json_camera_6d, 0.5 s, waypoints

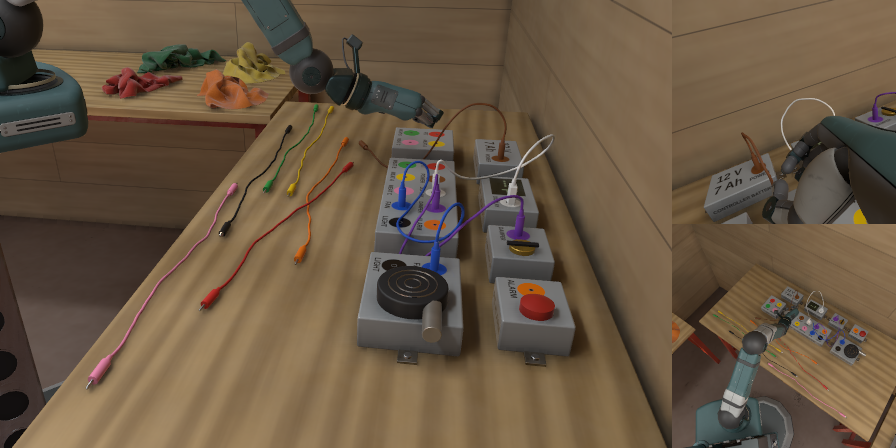R 168 -197 1138, 60 22 77, 71 30 -64, 3, tips 18 33 105, 19 60 106, 7 43 73. Base. Camera 481, 0 -89 -46
{"arm": {"position": [0.168, -0.197, 1.138], "rotation": [0.372, -0.928, -0.031, 0.705, 0.305, -0.640], "gripper": 0.003, "thumb": [0.018, 0.033, 0.105], "index": [0.019, 0.060, 0.106], "middle": [0.007, 0.043, 0.073]}, "base": [0.000, 0.000, 0.000]}

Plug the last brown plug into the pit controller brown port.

{"arm": {"position": [0.080, -0.195, 1.256], "rotation": [0.298, -0.843, 0.449, 0.925, 0.140, -0.352], "gripper": 0.007, "thumb": [0.018, 0.031, 0.107], "index": [0.018, 0.063, 0.108], "middle": [0.007, 0.043, 0.074]}, "base": [0.000, 0.000, 0.000]}
